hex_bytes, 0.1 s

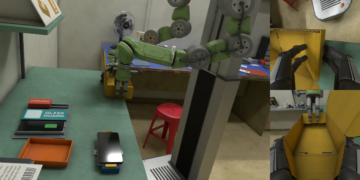R -51 467 1270, 16 30 -94, -99 0 -16, 126, tips 18 -81 142, 18 80 143, -18 80 143, -18 -79 143. L -17 457 1093, -6 95 32, 15 32 -93, 44, tips 18 30 147, 18 -30 147, -18 -31 147, -18 31 147. Base. Camera 1336, 5 38 92, 99 -13 0

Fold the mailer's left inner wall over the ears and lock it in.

8008008008008008000008008008008008008008008008008008008007FC7F681B73B7F7804AA5800800800800800800800800800800800800800800800
